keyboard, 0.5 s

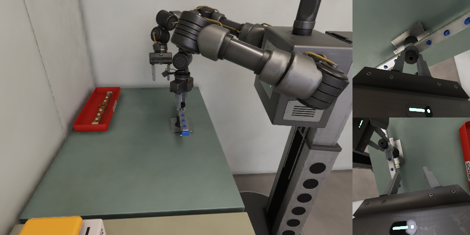R -72 398 1058, 3 87 -49, -100 0 -5, 60. L 28 475 925, 0 100 0, 65 0 76, 30. Base. Camera 1442, 0 51 86, 100 -1 0

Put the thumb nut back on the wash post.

L> f6 x30
